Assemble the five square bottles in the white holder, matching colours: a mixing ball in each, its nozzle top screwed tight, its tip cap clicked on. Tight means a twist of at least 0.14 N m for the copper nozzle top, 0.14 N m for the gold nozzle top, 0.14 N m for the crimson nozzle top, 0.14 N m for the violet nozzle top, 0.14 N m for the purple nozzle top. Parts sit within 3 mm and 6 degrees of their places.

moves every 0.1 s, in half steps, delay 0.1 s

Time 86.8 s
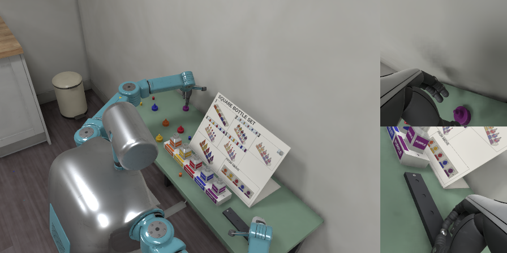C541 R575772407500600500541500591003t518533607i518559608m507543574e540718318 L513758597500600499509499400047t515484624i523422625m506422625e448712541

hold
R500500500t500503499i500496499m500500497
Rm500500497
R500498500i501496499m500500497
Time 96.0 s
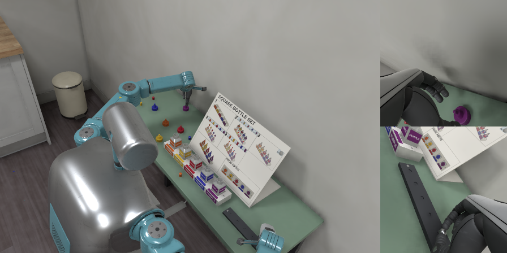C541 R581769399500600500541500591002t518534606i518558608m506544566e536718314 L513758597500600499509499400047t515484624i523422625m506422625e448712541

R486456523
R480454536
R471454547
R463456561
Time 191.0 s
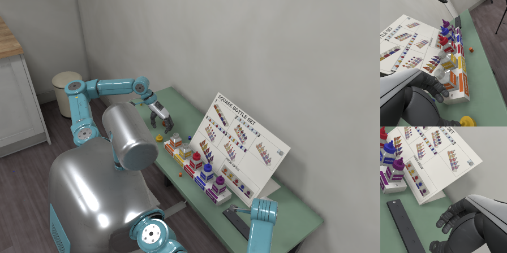C541 R572735402500600499552501585025t515527624i524567625m506566625e540714318 L482753533500600500407500537047t515484625i524422626m506423626e390714541

L493520509500486500500
hold
L500500500
hold
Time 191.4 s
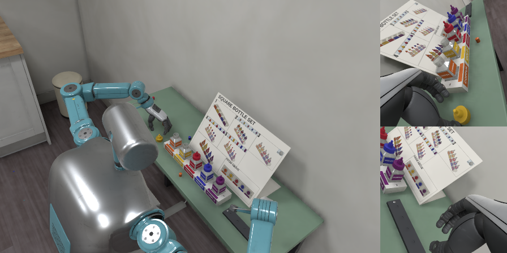C541 R572736402500600499552501585025t515527624i524567625m506566625e540714318 L480757536500600500403500526047t515484625i524422626m506423626e387716540

L500502500
L502518498500498500500
L502534498
L500544498502498500500
L500546498
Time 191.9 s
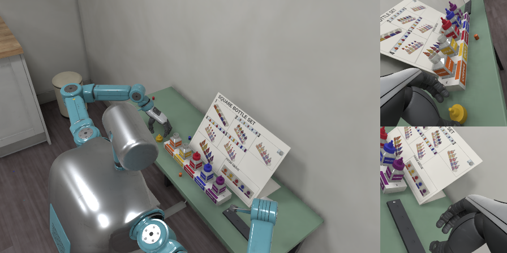C541 R572736402500600499552501585025t515527624i524567625m506566625e540714318 L480762535500600500403500525047t515484625i524422626m506423626e386716540

L500538500
L500526500
L500514500
hold
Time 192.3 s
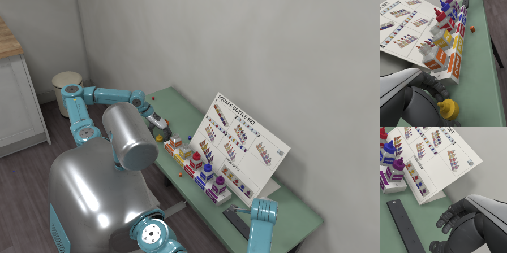C541 R572735402500600499552501585025t515527624i524567625m506566625e540714318 L480769535500600500403500525047t515484625i524422626m506423626e386717540

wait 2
L500500500t500494500i500507500m500506500
L500502500t500488500i500512500m500512500
Lt500488500i500513500m500512500
Lt500496500i500507500m500506500
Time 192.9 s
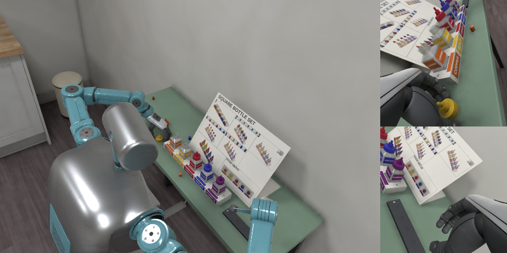C541 R572735402500600499552501585025t515527624i524567625m506566625e540714318 L480770535500600501403500525035t515479625i524429626m506428626e386718540

Lt500496499i499504499m500502499
Lt501485496i499508497m500507497
Lt502475492i498512496m499511495
L500498500t502473491i498513496m499512495
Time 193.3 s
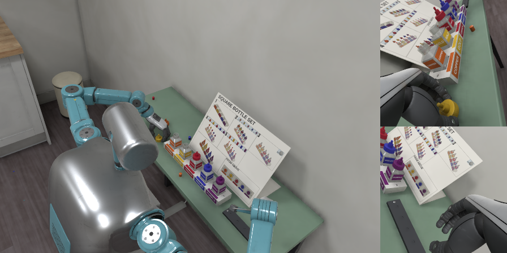C541 R572736402500600499552501585025t515527624i524567625m506566625e540714318 L480770535500600501403500525026t515475625i524434626m506434625e386718540

L500486500t503473491i498515496m499513495
L500468500t503473491i498515495
L502450500500494500500m500513495
L504438497500488500500t502475492i498514496m500512496
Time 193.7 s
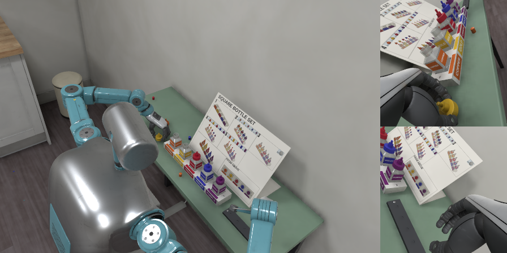C541 R572735402500600499552501585025t515527624i524567625m506566625e540714318 L480767535500600501403500525024t515474624i524434626m505434625e386717540

L510432488500478500500t502477492i498513496m500511496
L519430481500468500500t502478493i498512496m500510496
L530436471500462500500t502480494i498511497m500509497e531476513
L537444464500462500500t502481495i498510497e543468517
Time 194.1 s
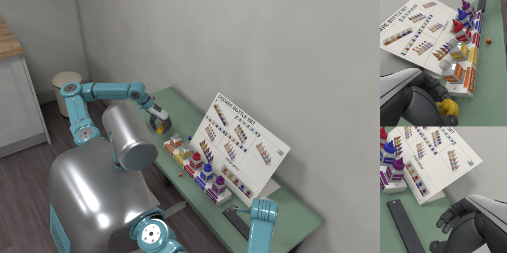C541 R572735402500600499552501585025t515527624i524567625m506566625e540714318 L482753533500600501400500509024t515474624i525435626m506434625e388715540

L541452457498462500500t502482495e558464519
L545458454498462500500e570462519
L549464451500462500500t502483495m500508497e581456513
L550468449500460500500t502481495e591452509
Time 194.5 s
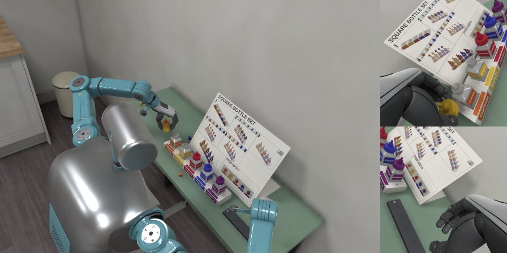C541 R572736402500600499552501585025t515527624i524567625m506566625e540713317 L491742524500600500402500481025t515474624i524435626m506434625e400707544

L552474447500460498500e597448500
L554478445500462498500t502479494i498511497m500510496
L552488445500462500500
L550500449500462500500
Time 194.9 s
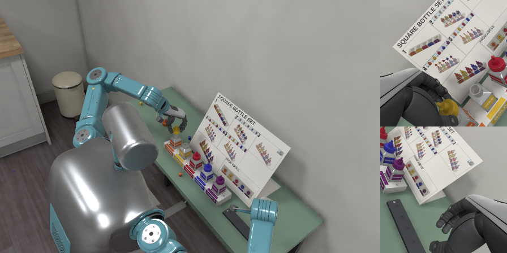C541 R572735402500600499552501585025t515527624i524567625m506566625e540714318 L503736512500600500413500451025t515474624i524435626m506434625e426694543

L542520459500464500500
L529534469500468500500
L515538483500478500500
L505530495500488498500
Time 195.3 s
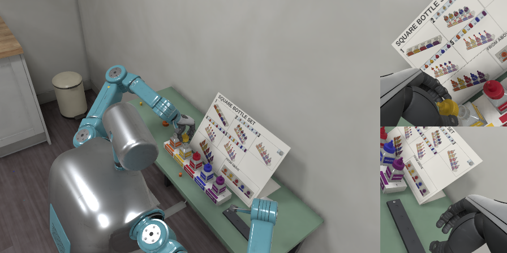C541 R572736402500600499552501585025t515527624i524567625m506566625e540714318 L511739504499600500426500432025t515474624i524435626m506434625e440691539

L500518498
L500506500
hold
hold
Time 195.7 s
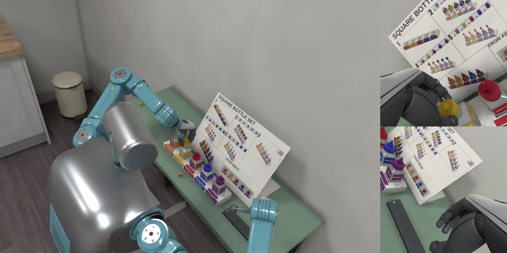C541 R572735402500600499552501585025t515527624i524567625m506566625e540714318 L512743503500600500430500429025t515474624i524435626m506434625e443692539

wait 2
L502502500
L502506500e500494498
L500510500
L500510500
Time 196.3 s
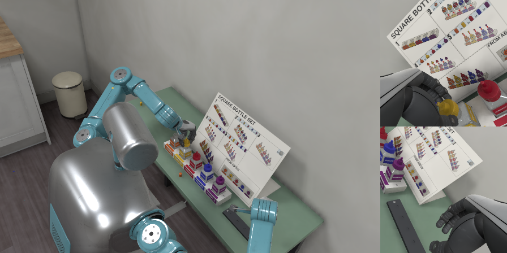C541 R572736402500600499552501585025t515527624i524567625m506566625e540714318 L512744503500600500430500429025t515474624i524435626m506434625e443692539

L500510500
L500510500
L500510500
hold
